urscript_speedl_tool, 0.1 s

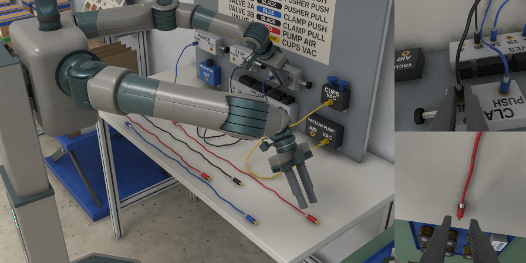R 297 921 1119, 34 82 -46, 80 0 60, 30. L 294 757 1603, 46 82 34, -60 0 80, 13. Base. Camera 979, -2 51 86, 100 3 0

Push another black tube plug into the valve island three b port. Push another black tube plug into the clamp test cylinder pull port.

speedl(in_tool([0.000, 0.000, 0.000, 0.00, 0.00, 0.00]), a=5) # right
rq_move(195) # right
speedl(in_tool([0.004, 0.001, -0.002, -0.03, 0.01, -0.01]), a=5) # left
rq_move(205) # left
set_base([0.000, 0.000, 0.00])
